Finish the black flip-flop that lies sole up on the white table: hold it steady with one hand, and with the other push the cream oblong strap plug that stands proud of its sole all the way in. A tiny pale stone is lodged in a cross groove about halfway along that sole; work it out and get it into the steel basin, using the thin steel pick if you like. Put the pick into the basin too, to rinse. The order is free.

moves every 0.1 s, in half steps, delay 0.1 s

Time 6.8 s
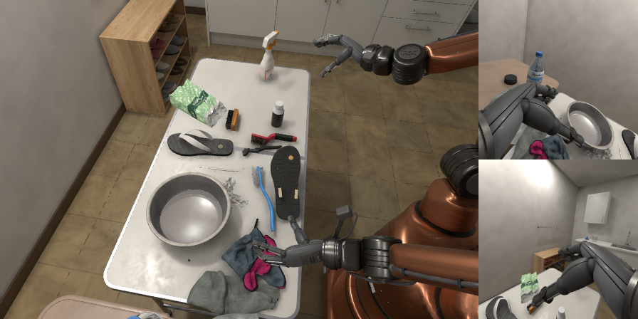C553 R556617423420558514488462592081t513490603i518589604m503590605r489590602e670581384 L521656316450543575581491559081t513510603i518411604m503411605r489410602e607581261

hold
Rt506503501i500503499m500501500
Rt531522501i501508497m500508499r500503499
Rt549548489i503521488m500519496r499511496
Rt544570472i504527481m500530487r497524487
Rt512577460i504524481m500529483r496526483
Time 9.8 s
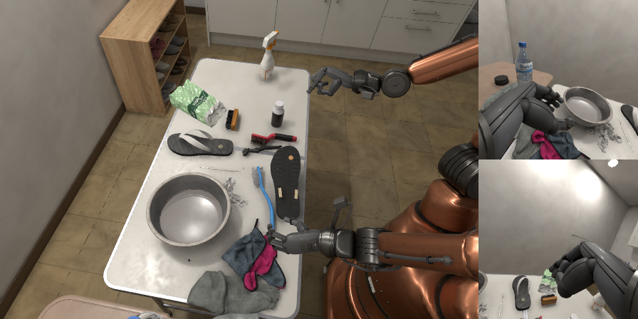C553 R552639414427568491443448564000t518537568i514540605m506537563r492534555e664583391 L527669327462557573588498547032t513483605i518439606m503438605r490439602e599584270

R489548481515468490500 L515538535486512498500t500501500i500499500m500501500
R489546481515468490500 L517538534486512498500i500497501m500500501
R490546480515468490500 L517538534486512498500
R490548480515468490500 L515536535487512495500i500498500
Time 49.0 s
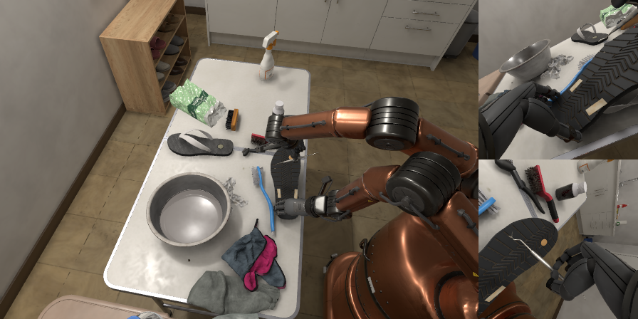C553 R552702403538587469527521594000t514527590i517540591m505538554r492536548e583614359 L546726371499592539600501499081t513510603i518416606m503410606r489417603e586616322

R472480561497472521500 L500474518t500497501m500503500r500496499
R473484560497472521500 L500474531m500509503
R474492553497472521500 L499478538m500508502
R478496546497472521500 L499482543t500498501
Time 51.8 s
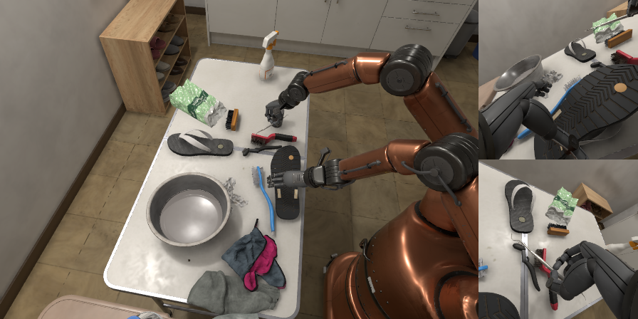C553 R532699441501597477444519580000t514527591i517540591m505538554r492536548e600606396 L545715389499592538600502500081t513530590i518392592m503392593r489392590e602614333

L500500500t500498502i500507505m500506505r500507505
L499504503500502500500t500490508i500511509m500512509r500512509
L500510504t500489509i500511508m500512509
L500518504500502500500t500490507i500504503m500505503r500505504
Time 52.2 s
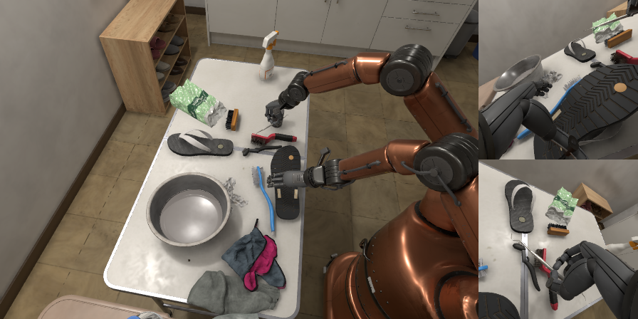C553 R532699441501597477444519580000t514527591i517540591m505538554r492536548e600606396 L545715389499592538600502499081t513528592i518396594m503395595r489395593e602614333

L501524506t500496503m500499500r500503502
L499526507t500502498i500503502m500501500
L499524507t500506496i500502502m500502502
L499524507t500499500i500502502
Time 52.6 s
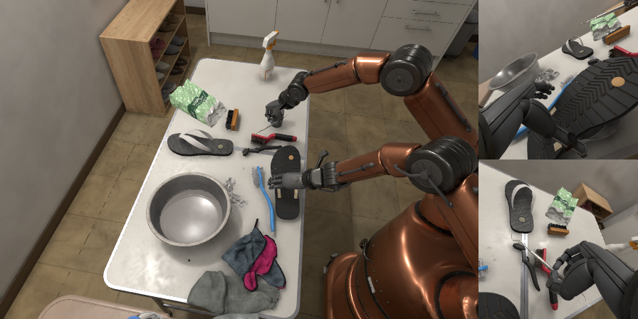C553 R532699441501597477444519580000t514527591i517540591m505538554r492536548e600606396 L545720391499592538600502498081t513520598i518401598m504399599r489402597e600618335

L499522507t500497502
L501518506
L500512504t500497502i500502501m500502501
Lt500501500i500501500m500501500
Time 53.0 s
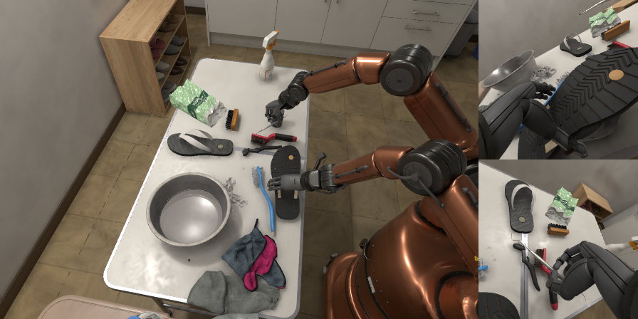C553 R532699441501597477444519580000t514527591i517540591m505538554r492536548e600606396 L544725392499592538600502498081t513519598i518402600m504402601r489402598e599622336

L500500500t500500501
Lt500497502i500506503m500505503r500505503
Lt500495503i500505503
Lt500492504r500505503
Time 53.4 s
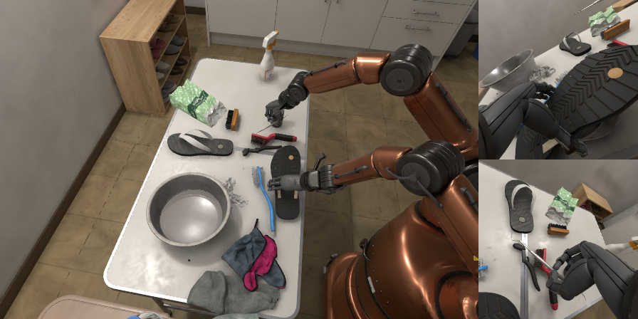C553 R532699441501597477444519580000t514527591i517540591m505538554r492536548e600606396 L544726392499592538600502498081t512519600i518404600m504404601r489403598e598623337

Lt500491503i500505502m500505502r500505503
Lt500492502i500505502m500505501r500505502
Lt500499500i500503501m500505501r500505501
Lt500502500i500499500m500504501r500505500
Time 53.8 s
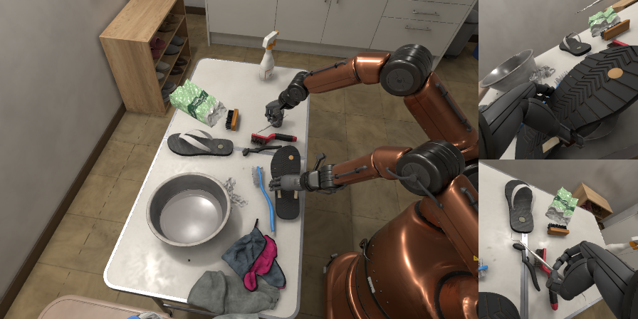C553 R532699441501597477444519580000t514527591i517540591m505538554r492536548e600606396 L544726392499592538600502498081t513510603i518410603m504410605r489409602e598623337

Lt500503499m500506500r500505500
Lr500505500
Lt501498501i500502501m500499500r500502500
Rt501504498i501495497 Lt501486504i500507502m500501500r500501500
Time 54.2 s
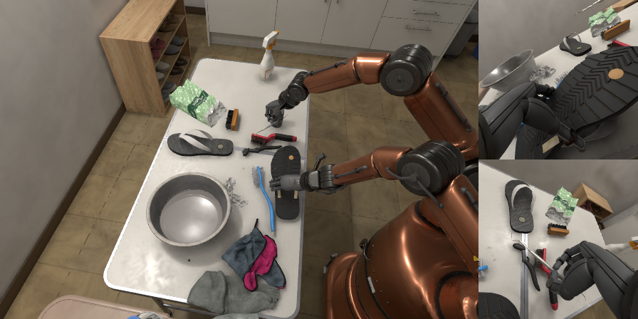C553 R532699440501597477444519580000t514527591i517540591m505538554r492536548e600606396 L544726392499592538600502498081t512514602i518408603m503415605r490416602e598623337

Lt500475506i500512504m500504501
Lt500473505i500514504m500508501
Lr500505501
Lt500475504i499516504m500509501
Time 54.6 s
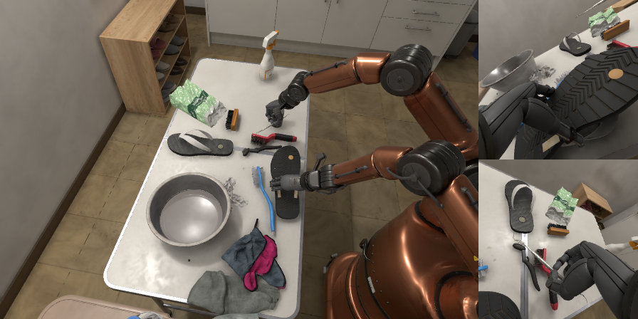C553 R532699441501597477444519580000t515527590i516540591m506538554r492536548e600606396 L544725392499592538600502498081t513510603i518409604m503414605r490416602e598622336

Lt500474503
Lm500509500
hold
hold
L500494500
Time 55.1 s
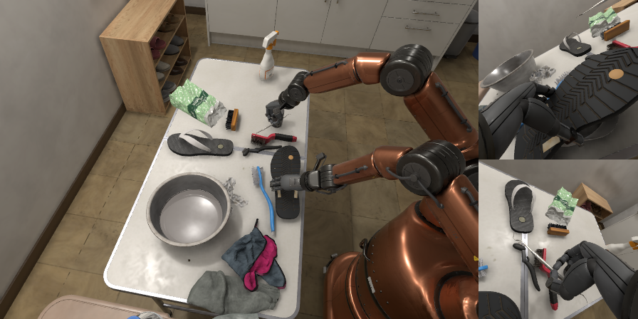C553 R532699441501597477444519580000t515527590i516540591m506538554r492536548e600606396 L544725392499592538600502498081t513509604i517411604m503415606r489417602e598622336

L498486501t499473503
L495470503
L493458504
L483448497
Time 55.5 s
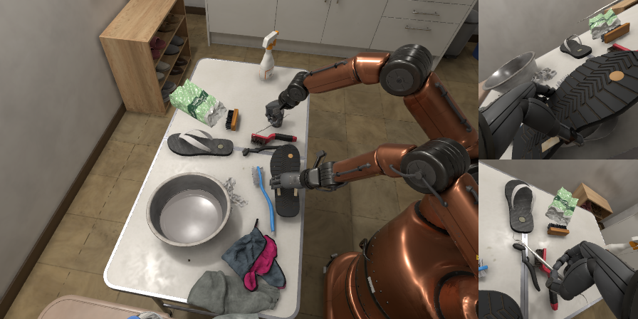C553 R532699441501597477444519580000t515527590i516540591m506538554r492536548e600606396 L544723393499593538600502498081t512509604i517411604m503415605r489417602e600621336

L474446488502498499500
L460450477503492496500e501474484
L449454469503490496500e484478477
L440458460503488496500e457476457
